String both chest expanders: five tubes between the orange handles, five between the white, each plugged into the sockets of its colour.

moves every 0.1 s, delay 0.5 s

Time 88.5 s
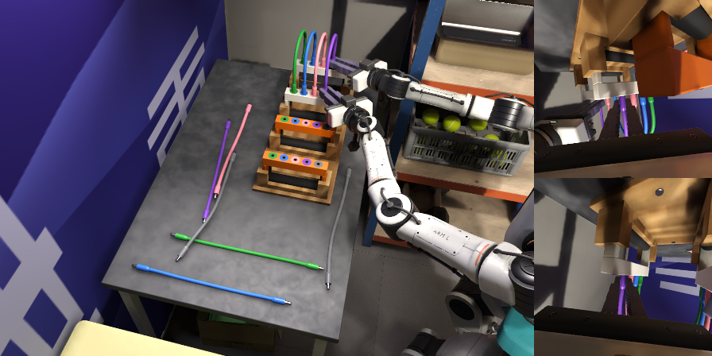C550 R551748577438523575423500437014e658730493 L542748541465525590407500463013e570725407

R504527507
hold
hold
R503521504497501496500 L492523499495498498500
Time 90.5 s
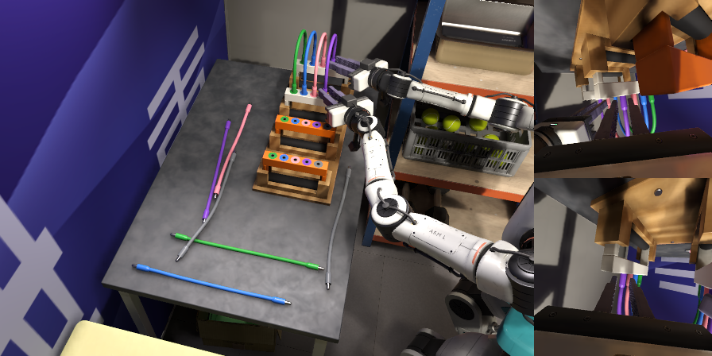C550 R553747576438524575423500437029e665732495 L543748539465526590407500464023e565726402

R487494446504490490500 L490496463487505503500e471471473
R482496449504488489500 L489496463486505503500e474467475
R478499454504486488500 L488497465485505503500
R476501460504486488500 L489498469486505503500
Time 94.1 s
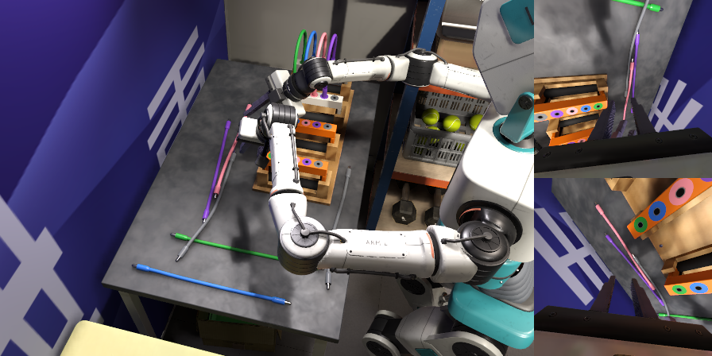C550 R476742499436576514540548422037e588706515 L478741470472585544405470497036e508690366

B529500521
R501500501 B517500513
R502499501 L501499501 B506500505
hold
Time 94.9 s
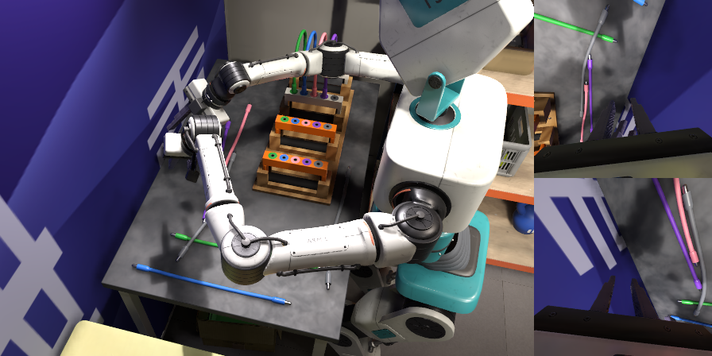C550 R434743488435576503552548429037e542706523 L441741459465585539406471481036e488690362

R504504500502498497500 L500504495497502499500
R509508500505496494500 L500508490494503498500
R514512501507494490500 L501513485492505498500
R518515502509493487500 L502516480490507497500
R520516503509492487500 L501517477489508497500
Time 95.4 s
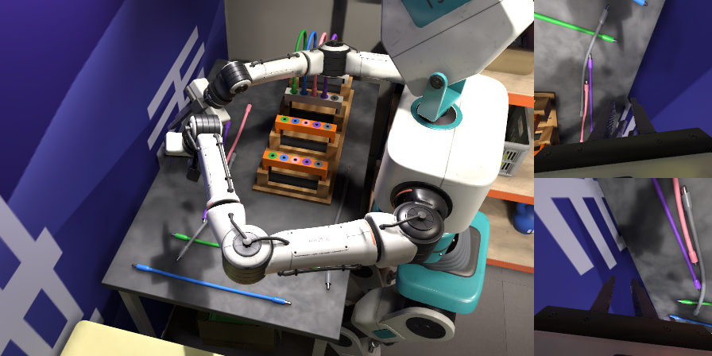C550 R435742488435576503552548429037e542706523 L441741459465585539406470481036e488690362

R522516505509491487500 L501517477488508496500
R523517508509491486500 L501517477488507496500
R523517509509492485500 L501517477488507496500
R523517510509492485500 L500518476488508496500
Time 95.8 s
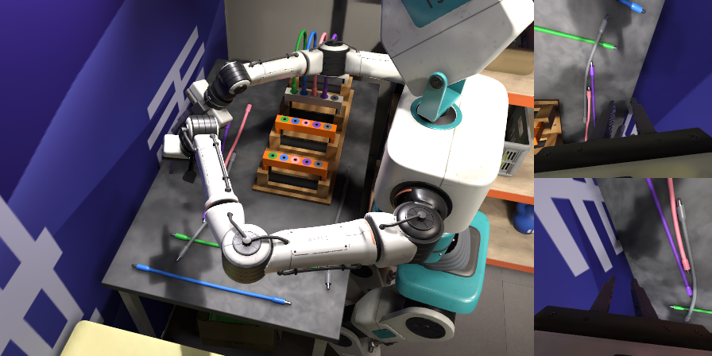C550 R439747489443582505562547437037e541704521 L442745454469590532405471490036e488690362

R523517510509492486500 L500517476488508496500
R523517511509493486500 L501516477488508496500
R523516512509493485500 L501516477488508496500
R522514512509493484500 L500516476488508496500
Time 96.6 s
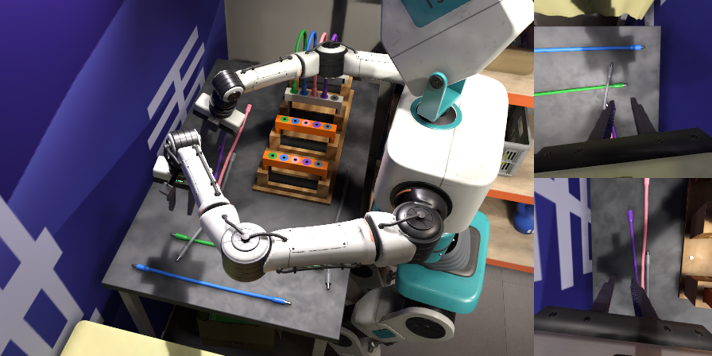C550 R459761496479596520590527467037e539703517 L442760434485599504403485521036e487692365

R510504506505497492500 L500506489495503498500
R506501503 L501503494497502499500
L500501498
hold
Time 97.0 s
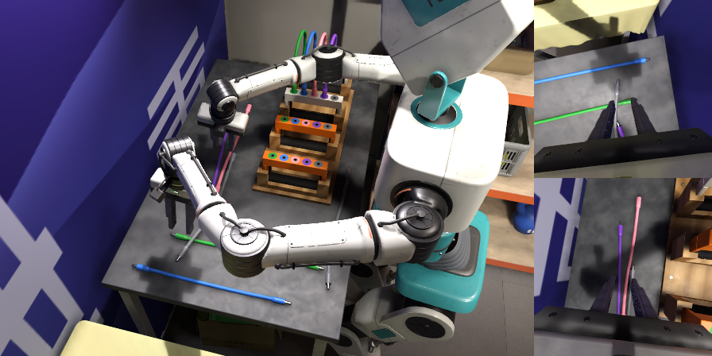C550 R468767501498595530597509478037e537703512 L442766424491599488406495534036e487693368

hold
R499504499500501500487 L500503499500502500496
R499509498 L501508499500505500500
R499515497500501500500 L501515498500505500500
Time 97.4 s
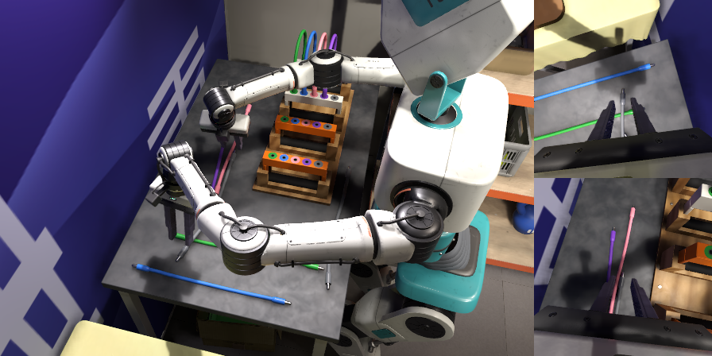C550 R472768503506593536598500482037e536703509 L442769420493598482408500539036e487694369

R498519498500502500500 L501519499500504500500
R499519499 L500519499
R500515500 L500516500
R500511500 L500511501
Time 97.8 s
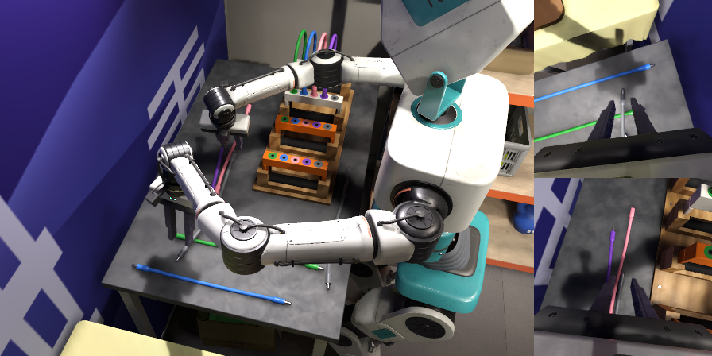C550 R472769503507593536598500481037e536704508 L442770420492598482409500541036e487694368

R500507500 L500507501
R505504498
R510501498
R513500498
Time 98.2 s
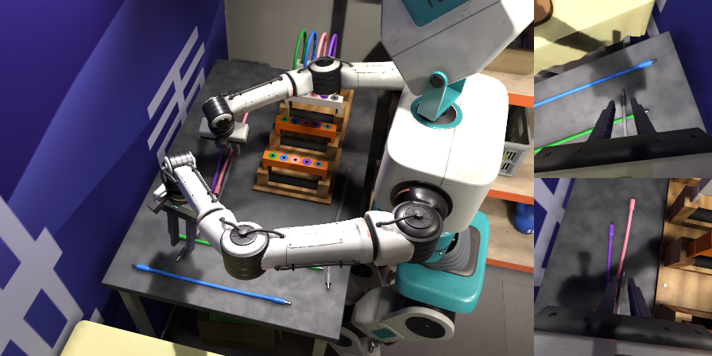C550 R471777502508593536598500479024e536708506 L442777419491598482411500545036e487698368

R513500498 L500500499
R508504499 L500503499
R503507500 L500506500
R502510501 L499507501
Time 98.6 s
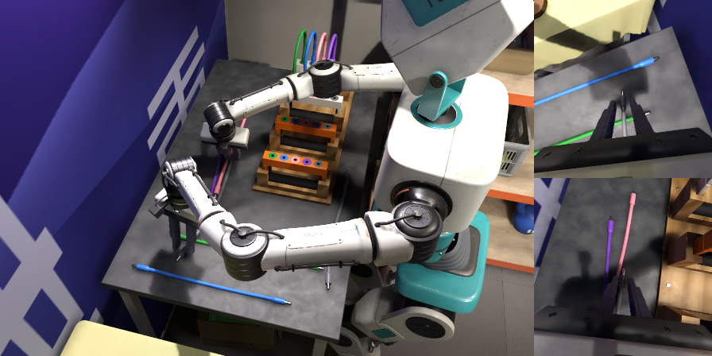C550 R473780502507593536598500479024e537709508 L442780419491598482411500545032e487699369

R501512501 L499507501
R501512502 L499505500
R502512502
hold
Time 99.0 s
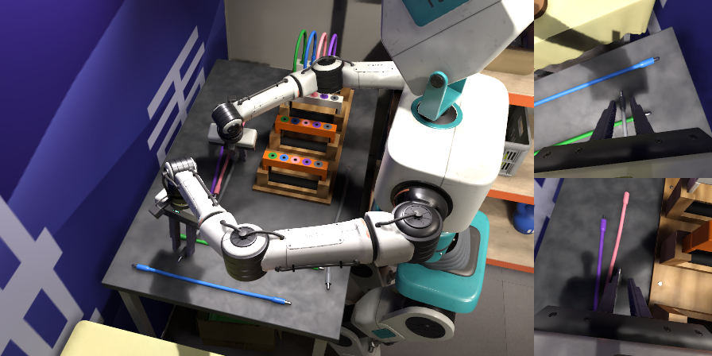C550 R477779501506593536598501480024e538710511 L443781419491598482411500545032e487700368

R503512502499500498477 L500500501500500500468
hold
hold
hold
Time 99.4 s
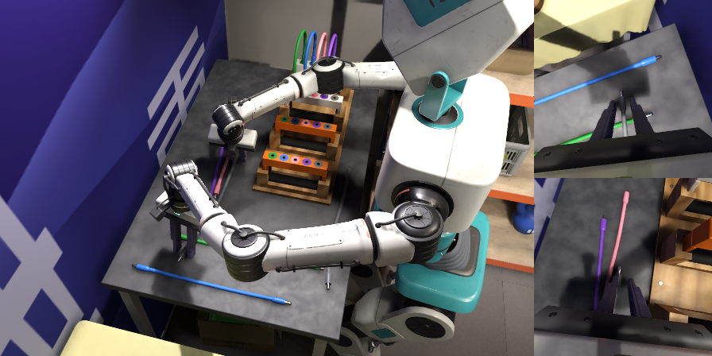C550 R476779501506593536598502479024e538710511 L443783419491598482411500545032e487701369

hold
R503513502
hold
hold
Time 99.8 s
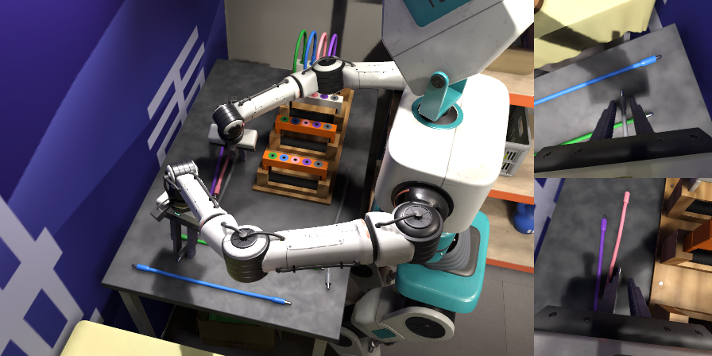C550 R476779501505593536598502480000e538710511 L443783419491598483411500545021e487700369

hold
R503505502
R503498502500500498525e499495502
R500495503
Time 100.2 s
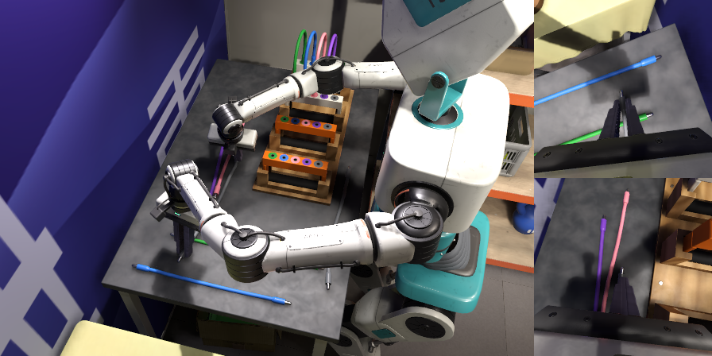C550 R476779501506593536598502479000e538710511 L443783419491598483411500545013e487700369

R498493502
R498496500 L499501500
hold
hold
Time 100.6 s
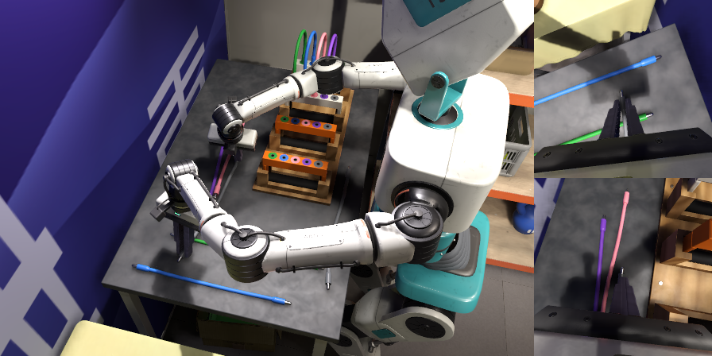C550 R477779501507593536598501479000e538710512 L443783419491598482411500545013e487701369

L500501500
hold
hold
hold
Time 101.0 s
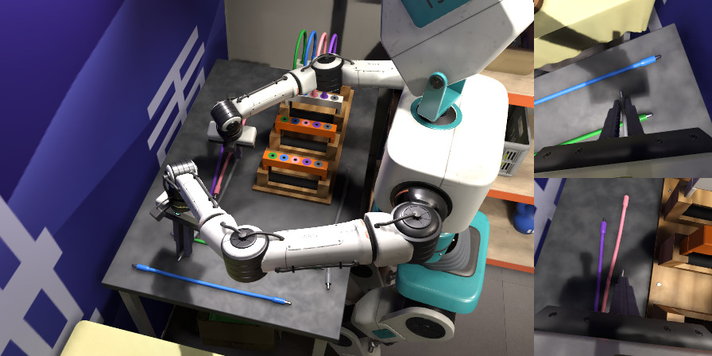C550 R476777501507593536598500479000e538708511 L442783419491598482411500545013e487701369

R498502500
R497504501
R498508501
R499511500
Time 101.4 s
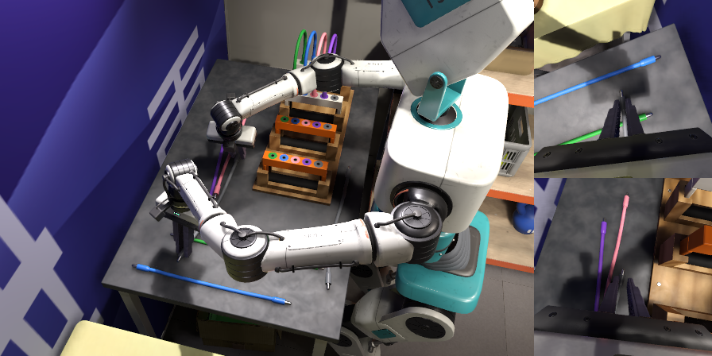C550 R476777501507593536598500479025e538708511 L442783419491598482411500545013e487701369

R500511499
R500509500
hold
hold
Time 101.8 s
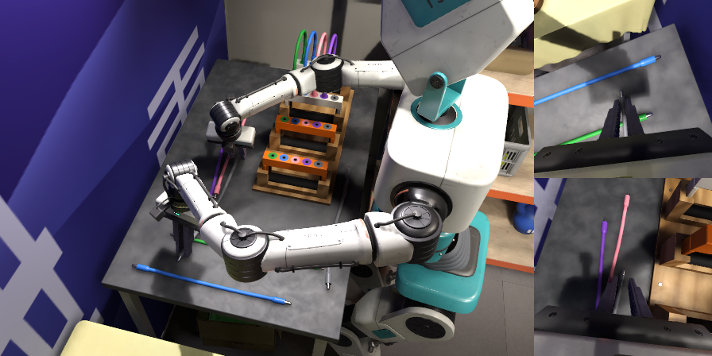C550 R476778502507593536598500479025e538709510 L442783419491598482411500545013e487701369

R500500500500500500475
hold
hold
hold
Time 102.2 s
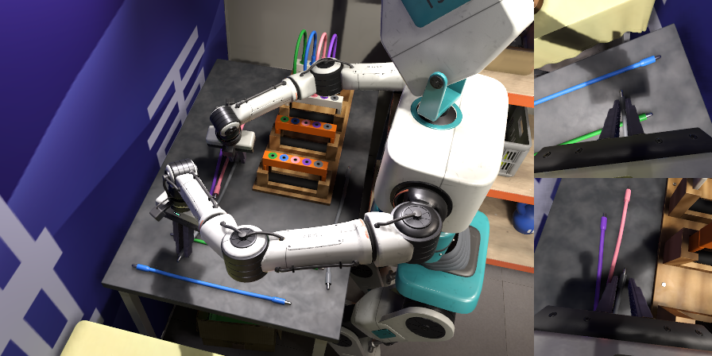C550 R476782502507593536598500479025e538711509 L442783419491598482411500545012e487701369

hold
hold
hold
hold
R499494499498502502500 L500495501500499501500e500494499
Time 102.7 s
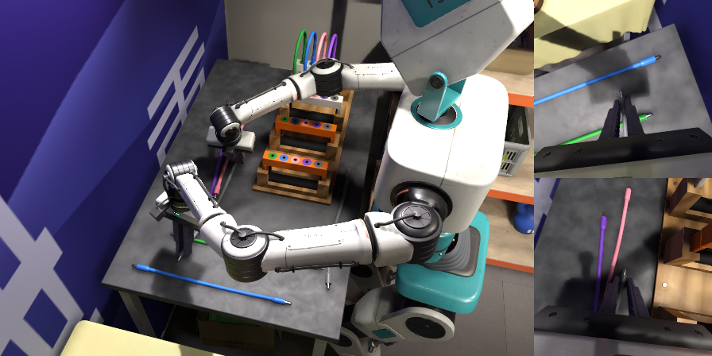C550 R476782502507593536598500479014e538711509 L442783419491598482411500545012e487701369

R497487497495505504500 L501489503501497502500e499491499
R497480494493509507500 L501481505502494503500
R497476491492511509500 L501477506503492503500
R496475489493512510500 L499475506506492503500
R493476489494513511500 L498477506509492503500
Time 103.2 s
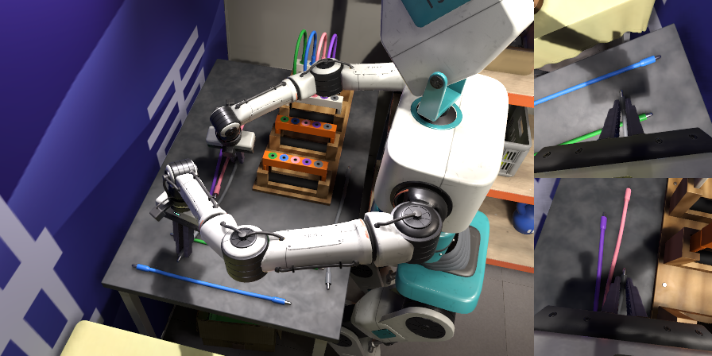C550 R475782501507593535598501478014e538710510 L443782419491598482411500545012e487700369

R487475491495513512500 L494479507511491503500
R482474496496513512500 L491480508511491503500
R480475500497513512500 L489480509511492504500
R479477504498513512500 L487480510512493504500
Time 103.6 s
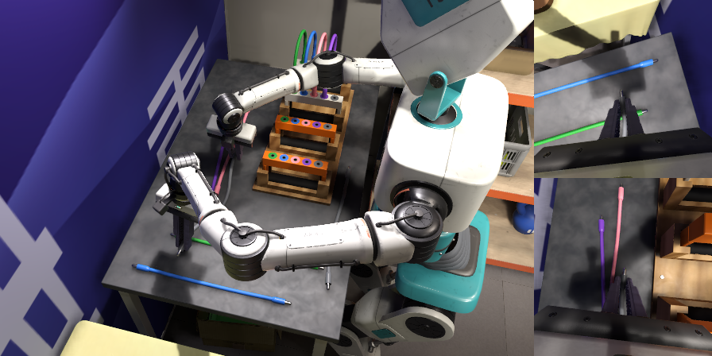C550 R474773499500597525593509465014e540707518 L443774421488598485407494536012e487695366

R479479506499513513500 L486480513513493504500
R479481507499513513500 L486480515513492504500e503495491
R480483508499512513500 L487480517513492505500
R481484509499513512500 L487480518513493505500
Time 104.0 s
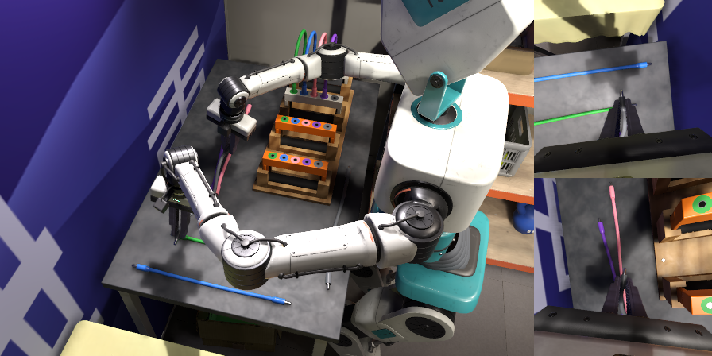C550 R468762496487597520582522447014e541705520 L440765424484599499404485522012e488693360

R481484509499513512500 L487481520513493504500
R482485509499513513500e499493502 L487480521513493504500
R483486509499512513500e502497504 L487480523513494504500
R485486509499512513500e500498502 L488479524513494504500
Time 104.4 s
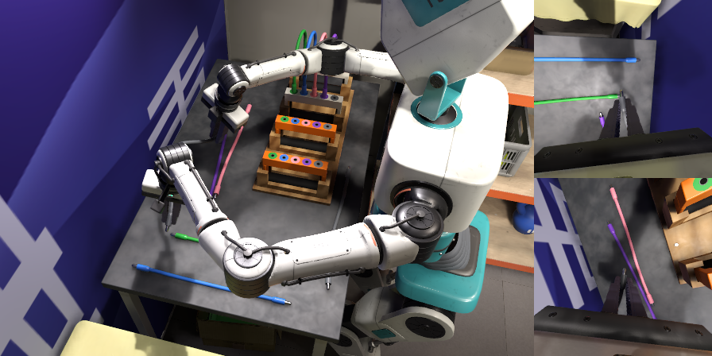C550 R459753498473594522564535432014e541702521 L434756430477596515403476507012e489692356

R485487509498512513500e500501501 L489480525512494503500
R486489508498511512500e500502500 L490482523511494503500
R490492507499508509500 L492485518509496503500
R494495504500506506500 L495490512506497502500
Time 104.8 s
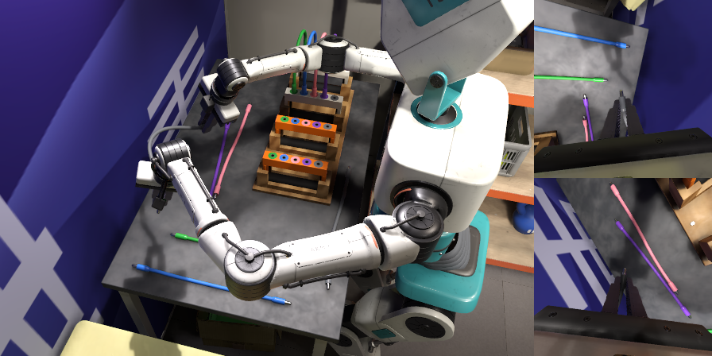C550 R450746503459587528539544419014e541700522 L428746441468589533405470490012e489692355

R497497502500503503500 L498495506
L500499502501500500500
L500500500
hold
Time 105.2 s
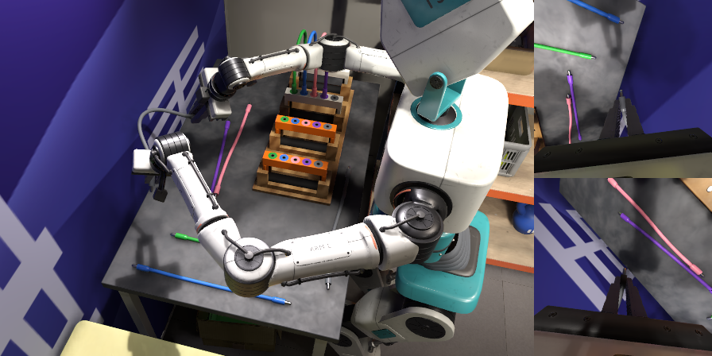C550 R445741506451580533519547414014e541701522 L424739449462582543408469478012e489692357

hold
hold
hold
hold
